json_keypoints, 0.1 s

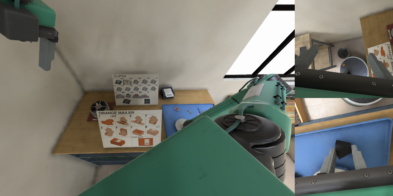R 209 -385 38, -1 0 -100, 48 88 -1, 34. L 379 99 699, 10 59 -80, 64 -66 -40, 110. Base. Head -30 49. Camera 121 -41 793, 57 -33 -75, -50 -87 0
{"right": {"points": [209.6, -384.8, 157.8, 195.8, -408.7, 38.0, 221.5, -361.5, 37.7]}, "left": {"points": [367.2, 28.5, 795.1, 420.5, 56.2, 672.6, 337.1, 141.4, 724.5]}, "base": [0.0, 0.0, 0.000], "head": [-0.520, 0.851]}

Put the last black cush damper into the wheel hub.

{"right": {"points": [209.7, -384.5, 177.1, 197.8, -405.4, 57.2, 220.3, -364.4, 57.0]}, "base": [-0.1, 0.0, 0.000], "head": [-0.518, 0.851]}
